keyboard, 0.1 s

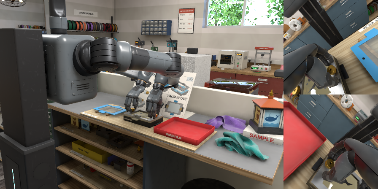R 81 408 1206, -2 100 0, -47 -1 -88, 44, tips 18 17 123, 26 77 125, 6 77 125, -13 41 66. L -46 406 1302, -1 100 0, 54 0 84, 43, tips 16 -17 123, 26 -77 124, 6 -77 124, -13 -40 67. Base. Camera 473, 1 24 97, 100 -2 0

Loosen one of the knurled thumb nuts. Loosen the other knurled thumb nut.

R> r1 e1 x3 thumb 0 2 0 middle 0 -1 -1 L> d1 e1 x3 thumb 0 -2 0
